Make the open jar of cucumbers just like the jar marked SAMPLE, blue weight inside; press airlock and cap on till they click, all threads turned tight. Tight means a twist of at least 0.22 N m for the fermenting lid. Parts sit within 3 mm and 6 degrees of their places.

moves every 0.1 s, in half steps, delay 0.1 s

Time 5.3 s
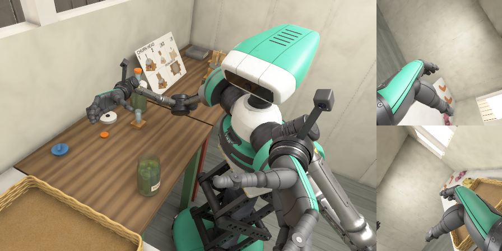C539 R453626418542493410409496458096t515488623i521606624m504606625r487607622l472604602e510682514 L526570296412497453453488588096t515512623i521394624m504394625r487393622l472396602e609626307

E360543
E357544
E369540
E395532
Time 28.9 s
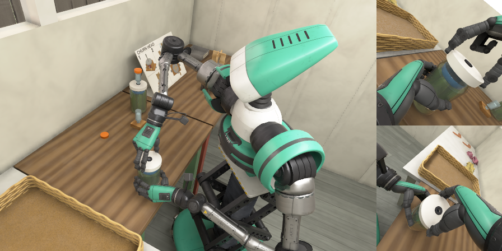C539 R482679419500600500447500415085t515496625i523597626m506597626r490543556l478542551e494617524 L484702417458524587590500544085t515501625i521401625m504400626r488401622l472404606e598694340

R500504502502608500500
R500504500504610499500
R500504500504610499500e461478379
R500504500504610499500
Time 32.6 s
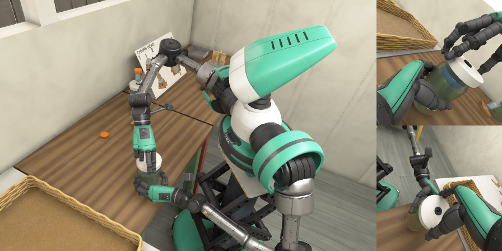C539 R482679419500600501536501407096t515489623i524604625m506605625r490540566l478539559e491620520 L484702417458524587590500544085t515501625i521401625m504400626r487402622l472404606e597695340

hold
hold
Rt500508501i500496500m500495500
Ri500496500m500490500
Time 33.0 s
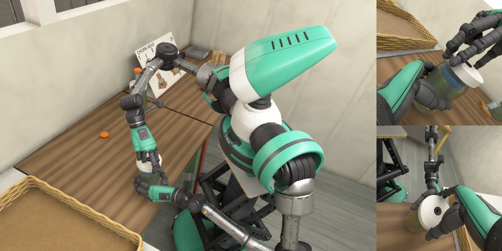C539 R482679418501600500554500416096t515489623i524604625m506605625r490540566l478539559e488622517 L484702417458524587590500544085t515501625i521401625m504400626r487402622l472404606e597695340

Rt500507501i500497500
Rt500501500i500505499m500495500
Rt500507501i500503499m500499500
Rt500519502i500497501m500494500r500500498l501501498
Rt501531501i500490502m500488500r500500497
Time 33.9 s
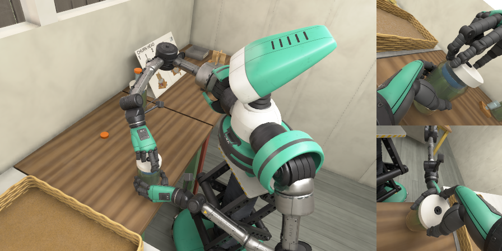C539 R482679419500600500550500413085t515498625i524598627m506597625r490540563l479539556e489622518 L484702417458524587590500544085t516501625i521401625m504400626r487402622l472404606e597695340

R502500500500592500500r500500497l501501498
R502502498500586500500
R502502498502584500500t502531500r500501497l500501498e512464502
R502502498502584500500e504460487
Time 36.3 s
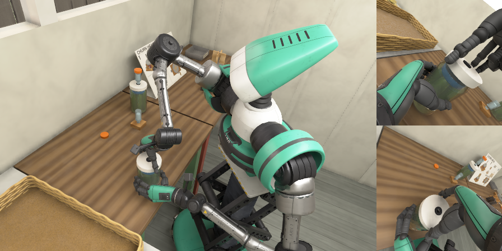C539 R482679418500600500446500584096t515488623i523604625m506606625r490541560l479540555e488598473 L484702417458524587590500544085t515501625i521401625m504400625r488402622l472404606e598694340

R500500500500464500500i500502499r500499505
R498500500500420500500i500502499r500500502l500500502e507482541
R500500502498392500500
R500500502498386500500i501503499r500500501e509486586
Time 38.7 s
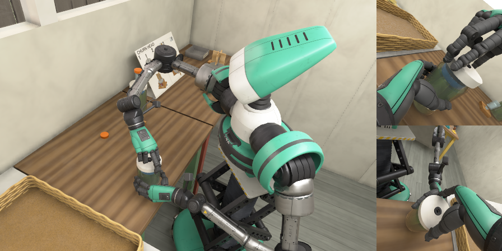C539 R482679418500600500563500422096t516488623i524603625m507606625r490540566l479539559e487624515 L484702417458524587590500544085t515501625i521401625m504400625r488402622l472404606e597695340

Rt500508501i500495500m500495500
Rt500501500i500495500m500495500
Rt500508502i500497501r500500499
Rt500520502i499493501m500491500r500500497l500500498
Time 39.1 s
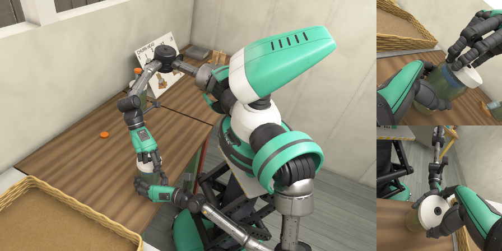C539 R482679418500600500562500422089t515494624i524597625m507598625r490540566l479539559e487624515 L484702417458524587590500544085t515501625i521401625m504400625r488402622l472404606e597695340

Rt501532501i499488502m500487500l501500497
Rt501532501i499487502m500486500r500500497
R500500500500526500500t501532500i499486501m500485499r500500497l501501498
R500502500502566502500i499485501r500500497l501501498e527480540
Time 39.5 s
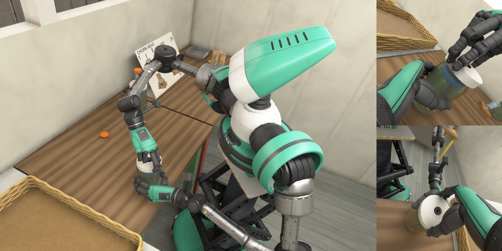C539 R482679418500600500562500422085t515497625i524597626m506597625r490540563l479539557e487624515 L484702417458524587590500544085t515501625i521401625m504400625r488402622l472404606e597695340

R500502500502592502500r500500497l500500498
R502502500502596500500r500500497l500500498
R502502500500592500500
R502502500502588500500t503531500r500501497l500501498e516470510
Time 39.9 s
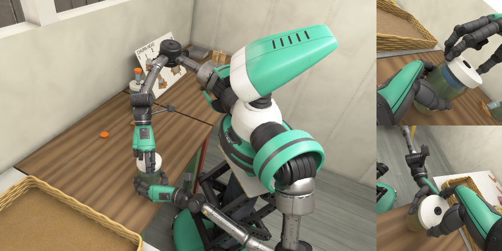C539 R482679418500600500521500402084t514497625i524596626m507596625r490540560l479540554e493620523 L484702417458524587590500544085t515501625i521401625m504400625r487402622l472404606e597694340

R502502500502586502500
R502502500504588501500
R502504498504594499500r499501499l500501499
R502504498504600499500
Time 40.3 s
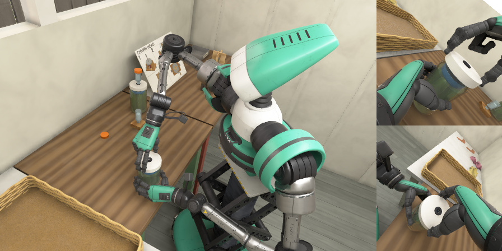C539 R482679419500600500453500411084t513497625i524596626m506597625r491541557l479541552e495615524 L484702417458524587590500544085t515501625i521401625m504400625r487402622l472404606e598694340

R502504498504604499500
R500504498506608499500t505531500r500502499l500500499e455470394
R500504498506610499500
R500504498506610499500e466480378
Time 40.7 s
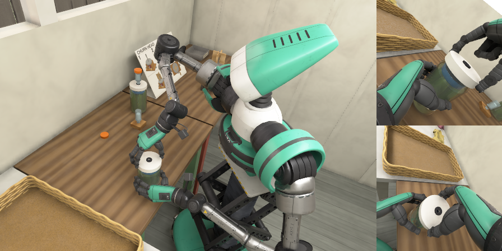C539 R482679418500600498407500464084t513497625i524596626m506597625r490542557l478542551e488611510 L484702417458524587590500544085t515501625i521401625m504400625r487402622l472404606e598694340

R500504498506608499500
R500504500506598497500e485498403
R500502500506582497500t509532500m499485500e496490422
R500502500504556497500e504480447
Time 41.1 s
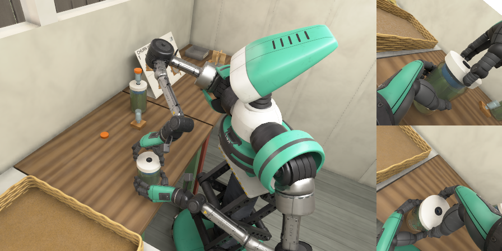C539 R482680418499600499406499535084t510497624i525596626m507597625r490543556l478541551e483609488 L484702417458524587590500543085t515501625i521401625m504400625r488402622l472404606e597694340

R500500500502530498500t518531501i496486501m497484500
Rt523530501i494486501m497483500
Rt526530501
Rt527531500i493485501
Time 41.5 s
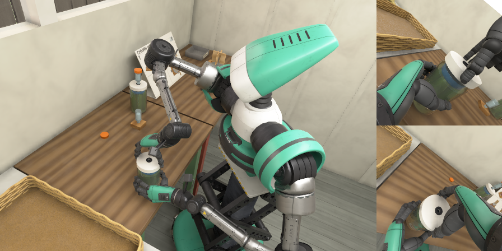C539 R482680418499600500416499555082t503499623i527595626m508597625r490543556l478541551e484606482 L484702417460524588591500542085t514501625i521401625m504400626r488401622l472404606e596693338

Rt513515502i497493501m498492500
R498498500t498500500i501500500m500501500e503494493
Rt498500500i501501500e505488493
Rt499499500i501502500m500502500
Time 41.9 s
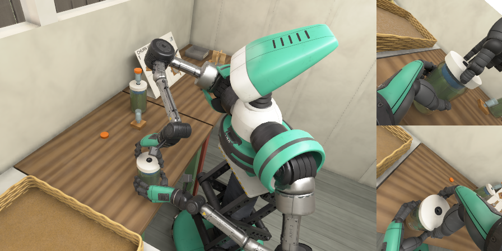C539 R482680418499600500416500555084t504497623i527596626m507597625r490543556l478541551e484605482 L484702417461524589591500541085t514501625i521401625m504400626r488401622l472404606e596693337

Rt501499501i500502500m500502500
Rt501498500i500503500m500503500
R498488500t507494500i498505500m500507500r500499504l500499503e506486499
R498468502t511493499i497506499m499506500e513470506
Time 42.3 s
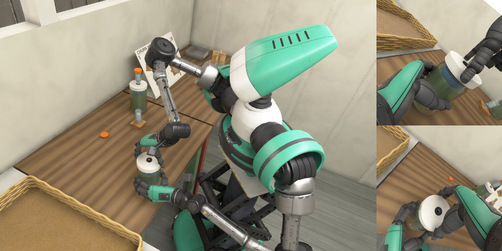C539 R482679418500600500418500557090t502494623i528599626m507599625r490543556l478541551e484604481 L484702417459524588590500543085t515501625i521401625m504400626r488401622l472404606e597694339

R489450520501496504500t512498501i496493500m499492500r500498510l501498508
R473444549502488510500i498488500m499488500 Lt502457495i500519502m500515500r500509502
R457444574502482516500i499488500m500488500l501499505
R449448585503480520500i500490499m500489500
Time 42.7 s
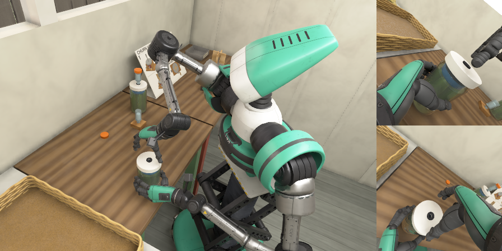C539 R480671422497600500416497554090t514490624i524595626m507596625r490541565l479539558e487599488 L484702417458524588590500543085t515501625i521401625m504400626r488401622l472404606e597694339

R445452588503480520500i500490500m500488500 Lr500507501
R443454586503480520500t500509502i500497500m500498500r500500499e547508618
R436460585501478520500t500503500i500498500m500499500e555524619
R430466584503478520500t500507500i500498500m500497500e557542617
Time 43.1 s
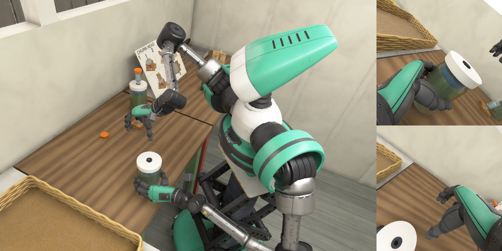C539 R468661440484599500410485542076t515493624i524583625m507584625r490541566l479539559e494599512 L484702417458524588590500543085t515501625i521401625m504400626r487402623l472404606e597694340

R429478586503478518500t500508499e562562612
R431488588502478514500t499510500e565590605
R438500595502478512500t499511500e574612596
R448510603504480512500t500504500i500497500m500497499e588618585
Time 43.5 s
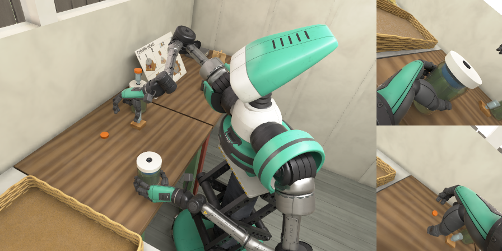C539 R455655455473596499408475529065t515502625i524582625m507582625r490541566l479539559e506611535 L484702417458524588590500543085t515501625i521401625m504400626r487401623l472404606e597694339

R462520607504480510500t501514499i499491499m500492498r500500498l500500498
R479528609503480506500t500502500i499500500m500501500r500500501l500500501
R493534610505482503500t500503500i500501500m500501501r500500501l500500501e626610539
R509540610505482503500i501505500m500505501l500500501
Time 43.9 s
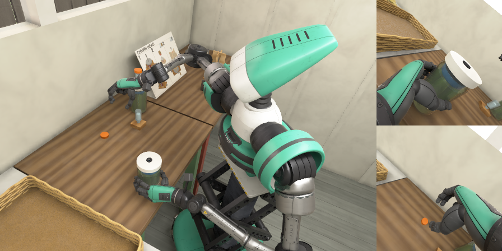C539 R444659478468595496406469513047t515515624i523576625m506576624r490541565l479539559e526635550 L484702417458524588590500543085t515501625i521401625m504400626r487401623l472404606e597694339

R525546605504482501500
R538550597504482501500
R549554590506484499500e628556478
R558556584506482499500t500499500e627540468
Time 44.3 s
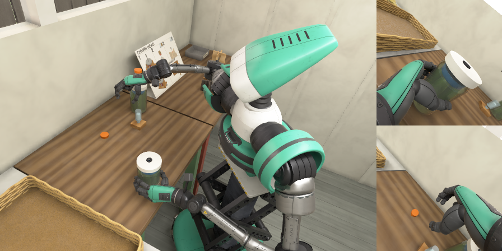C539 R448668499468594495405468499053t515513625i524581625m507581625r490541566l478539560e553652552 L484702417458524588590500543085t515501625i521401625m504400626r487401623l472404606e597694340

R560560573504482499500e618518465
R556564562504482499500e603476476
R540562546504486497500e568444493
R517552530504492497500e532440507
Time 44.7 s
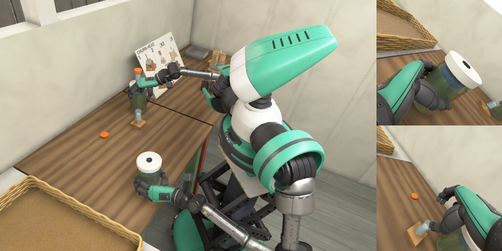C539 R460680514469595494406468486054t515512625i524581625m507581625r490541566l478539560e577656547 L484702417458524588590500543085t515501625i521401625m504400626r487401622l472404606e597694339

R500536514502496500500e502460510
R497516505
hold
hold
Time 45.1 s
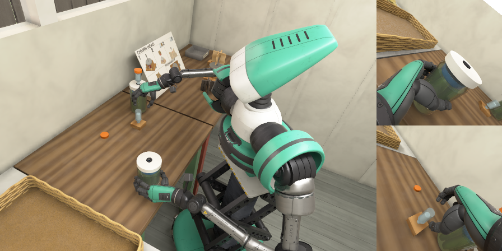C539 R462688519469595495407469482054t515512625i524581625m507581625r490541566l478539560e581647548 L484702417458524588590500543085t515501625i521401625m504400626r487401622l472404606e597694339

hold
R496520499e493490507
R491542497e483484511
R487558496
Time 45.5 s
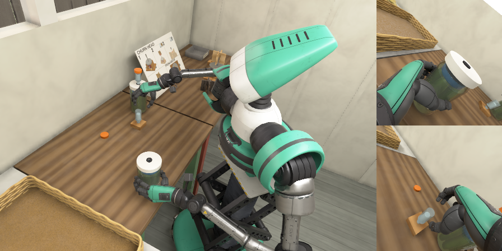C539 R461689519469595495407469482054t515512625i524581625m507581625r490541566l478539560e580647548 L484702417458524588590500543085t515501625i521401625m504400626r487401622l472404606e597694339

R483564497t500503500i500497501m500497500
R483556497t500505500i500495501m500495500
R488544498
R494524499t500505500i500495500m500495500
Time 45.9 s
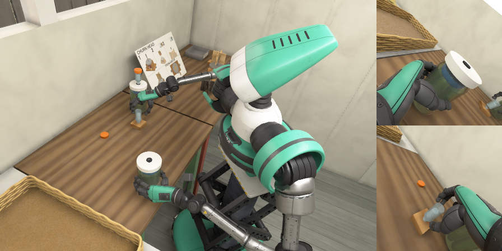C539 R458701518470595494407469482050t515514625i524579626m506579625r490541566l478539560e575647550 L484702417458524588590500543085t515501625i521401625m504400626r487401622l472404606e597694340

R496508501500500500500t500504499i499497499m500498499
Rt501516497i499491498m500492498r500500498l501500498
Rt500503500i500498500m500499500r500499500l501500500
Rt500510498i500494499m500494499r500500498l500500498
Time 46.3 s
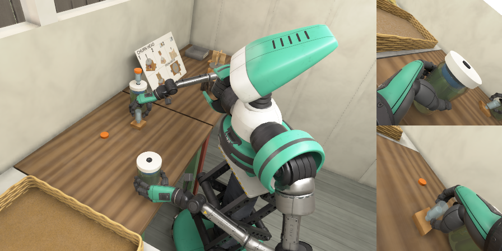C539 R457704518470595494407469482037t515522624i523573625m506574624r490541566l479539559e574649550 L484702417458524588590500543085t515501625i521401625m504400626r487401622l472404606e597694340

Rt501519495i499488498m499490498r500500497l500500498
Rt504535486i498480494m499482494
Rt504534486i498481494r500500497l501501497
R500496498t503529490i498484496m500487496r500500497
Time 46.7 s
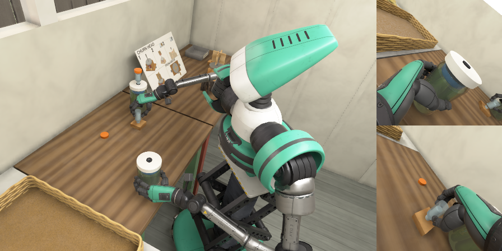C539 R457704518470595494407469482026t515527623i524568625m506568624r490540563l479539557e574649550 L484702417458524588590500543085t515501625i521401625m504400626r487401622l472404606e597694340

R500478498t502524492i498486497m500489497l501501498e502496500
R497456492500496500500t503526491i498485496m500488496r500500497l500500498e500490502
R493438469500488502500t504531488i498484495m500487495l500500498
R489432441501478504500t503525491i498487496m500490496r500501497l500500498
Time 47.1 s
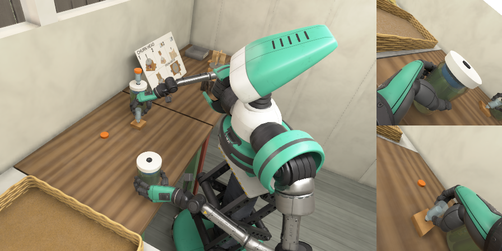C539 R457700517470595494407469481025t515527624i524567625m506567624r490540560l479540554e574648550 L484702417458524588590500543085t515501625i521401625m504400626r487401622l472404606e597694339

R487432419501470506500l500501498
R486434409503464506500e452482516
R485434405503462506500r499501499
R485436405501464506500t503527490i498486496m499489496l500501499
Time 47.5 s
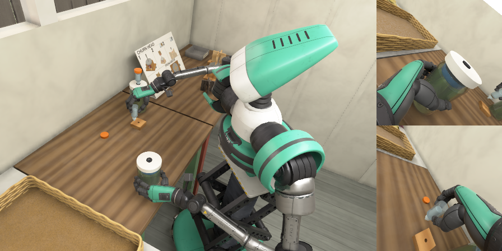C539 R456688505468594490412467466025t515527624i524567625m506567624r490541557l479541552e567643553 L484702417458524588590500543085t515501625i521401625m504400626r487401622l472404606e597694340

R489438405501464506500t503525491i498487496m499490496
R491440404501462506500r500501499
R499442403501462504500e425490502
R504444400500462502500t503527490i498486496m500489496r500501499e421490498
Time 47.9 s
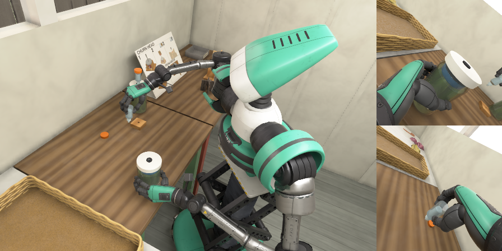C539 R453673482468593483427465442025t515527624i524567625m506567624r490542556l478542551e554639555 L484702417458524588590500543085t515501625i521401625m504400626r487401622l472404606e597694340

R514448399502462502500t503525491i498487496m500490496e420488492
R522454397502460500500t503527490i498486496m500489496
R532460398502460498500t503525491i498487496m500490496
R539466399503462495500t503527490i498486496m500489496
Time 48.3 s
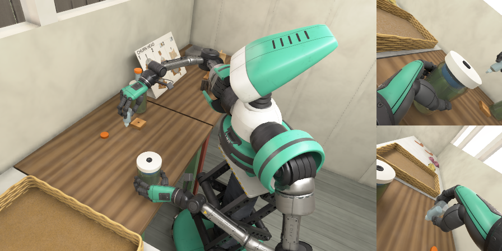C539 R455664464472593478443465426025t515527624i524567625m506567624r490543556l478542551e538636554 L484702417458524588590500543085t515501625i521401625m504400626r487401622l472404606e597694340

R547472401503462493500t503525491i498487496m500490497
R556478404503462491500
R562484405503464491500t503527490i498486496m500489496
R562486407503464491500t504531488i498484495m500487495
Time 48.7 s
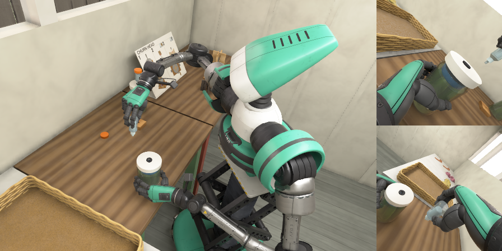C539 R466657441484595474467469411025t515527624i524567625m506567624r490543556l478542551e522630549 L484702417458524588590500543085t515501625i521401625m504400626r487401622l472404606e597694340

R561492411503466491500t504534486i497482494m500485494
R556498420503470491500t505536484i497481493m500484493e436470451 Le503504506
R542510443501478494500t505539483i497478493m499481493
R523518466499486496500t504535486i497480494m499483494
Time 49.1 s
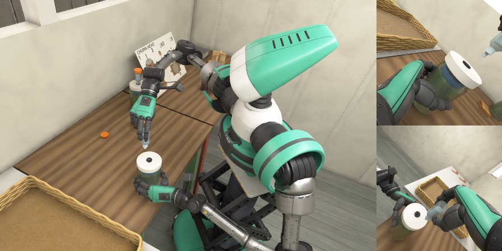C539 R478655425494596474485473405025t515527624i524567625m506567624r490543556l478542551e507624539 L484702417458524588590500543085t515501625i521401625m504400626r487401622l472404606e597694340

R508516487500494498500t504532488i497482495m499486495 Li499519502r501506501
R502506498t503529490i497484496m500488496
Ri498484495
hold
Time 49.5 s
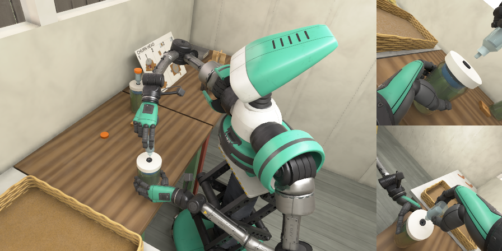C539 R483658419499597474493474404025t516527624i523567626m505566625r490543556l478542551e503623536 L484702417458524588590500543085t515501625i521401625m504400626r488401623l472404606e597694340

R500502500
R498512500
R496522503
R498526502500500502500
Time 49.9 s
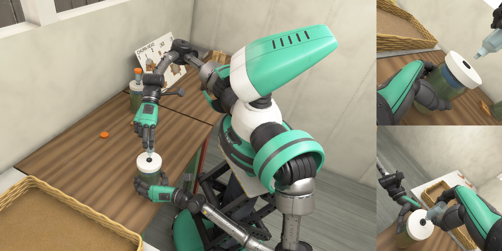C539 R483659419498597474493474404025t515526624i523566626m506566625r490543556l478542551e503624536 L484702417458524588590500543085t515501625i521401625m504400626r488401623l472404606e597694340

R500524502
R500522500
R500522500
R500520500
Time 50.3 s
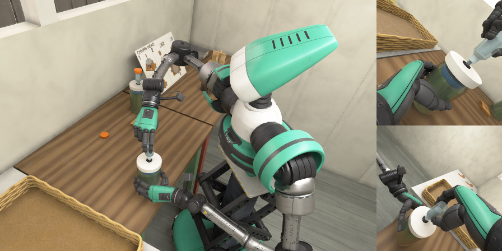C539 R482664419498597474493474404025t515526624i523566626m506566625r490543556l478542551e504625536 L484702417458524588590500543085t515501625i521401625m504400626r488401623l472404606e597694340

R500520500
R500522502
R500528502t503533487i498482494m500487495
Rt503536484i498480493m500484493
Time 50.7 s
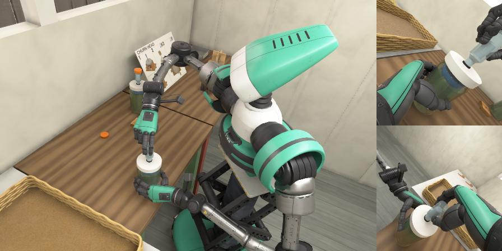C539 R482666419497596474494473404025t516527624i523567626m506566625r490543556l478542551e504626537 L484702417458524587590500543085t515501625i521400625m504400626r488401623l472404606e597694340

Rt504539483i497478492m500481492
R498516500t504538483i497478492
R500506498
R500500498
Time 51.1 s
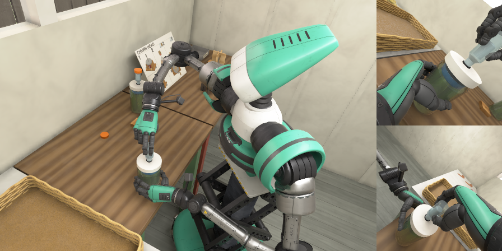C539 R482666419497596474493474404024t516528624i524567626m506567625r490543556l478542551e504626537 L484702417458524587590500543085t515501625i521400625m504400626r488401623l472404606e597694340

R500494500
R500494500
R500494500
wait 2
R500496500t502521493i498489497m500491496 Li499520502r500506501
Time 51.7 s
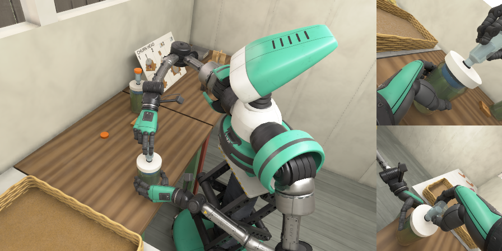C539 R482666419498597475493475403024t516527624i524567625m506566625r490543556l478542551e503626536 L484702417458524587590500543085t515501625i521400625m504400626r488401623l472404606e598694340

R500498500t500501500i500500501m500499500
Rt500499500i500501500m500501500
R500500500t500499500i500502500m500502500
Rt500499499i500502499
R500496502t500498500i500503500m500502500
R501478504t500492500i500507500m500509500r500499504l500499503
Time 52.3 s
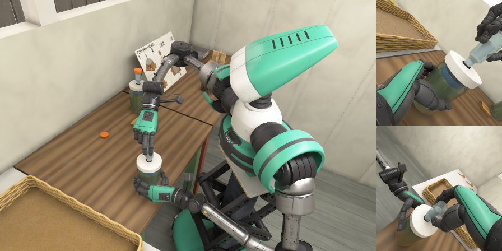C539 R482666419498597474493474404030t516524624i524569626m506568625r490543556l478542551e503626536 L484702417458524587590500543085t515501625i521401625m504400626r487401623l472404606e598694340

R499458506t500488500i499511500m500513500
R491446518500504500500t500491500i499509500m500510500r500498507l501498506e514486512
R479446534500510502500t499500500i499500500m500499500l500499504
R458468557499520508500t499498500i500502500m500501500r500500504l500500503
